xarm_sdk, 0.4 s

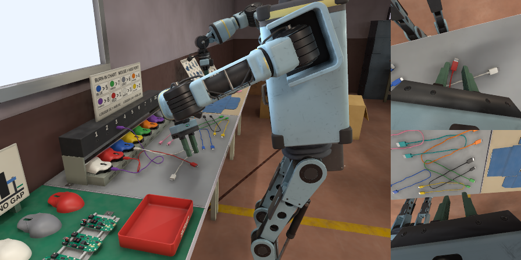R 404 -443 242, -15 -2 -99, 16 -99 0, 30. L 350 105 59, -37 19 -91, 47 89 -1, 30. Base. Camera 83 1078 526, 24 -91 -35, -97 -25 -1
right.set_servo_cartesian([404.1, -443.5, 242.0, -179.8, 8.8, 9.3])
right.set_gripper_position(229)
left.set_servo_cartesian([349.9, 105.0, 59.5, -179.6, -24.7, 152.1])
left.set_gripper_position(230)
base.move(0.0, 0.0, 0.0)

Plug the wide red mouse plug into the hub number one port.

right.set_servo_cartesian([404.0, -443.4, 242.1, -179.8, 8.8, 9.3])
left.set_servo_cartesian([350.1, 104.4, 56.9, -179.7, -24.7, 151.6])
base.move(0.1, 0.0, 0.0)
